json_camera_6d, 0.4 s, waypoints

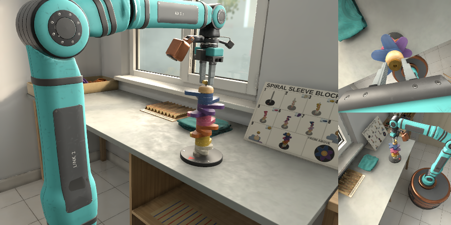R 138 -117 976, -3 96 28, 51 25 -82, 38. Base. Camera 467, 3 -96 -28
{"arm": {"position": [0.138, -0.117, 0.976], "rotation": [0.859, -0.115, 0.499, 0.511, 0.252, -0.822], "gripper": 0.038}, "base": [0.000, 0.000, 0.000]}

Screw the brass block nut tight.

{"arm": {"position": [0.137, -0.117, 0.976], "rotation": [0.944, -0.067, 0.324, 0.330, 0.274, -0.903], "gripper": 0.023}, "base": [0.000, 0.000, 0.000]}
